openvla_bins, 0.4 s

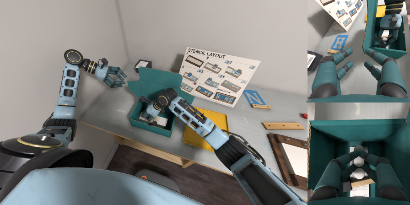R -43 72 616, -47 43 77, 32 -73 60, 0, tips 19 -6 130, 19 7 130, -19 14 131, -19 -11 131. L -178 -123 574, 79 30 53, -5 90 -44, 27, tips 19 22 131, 19 -22 131, -19 -22 131, -19 22 131. Base. Camera 568, 0 -63 -78

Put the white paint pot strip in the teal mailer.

128 128 128 128 128 128 99 128 107 130 128 152 130 128 148 129 128 107 130 128 128 128 128 128 128 63 128 128 128 128 128 128 128 128 128 128 128 128 128 128 128
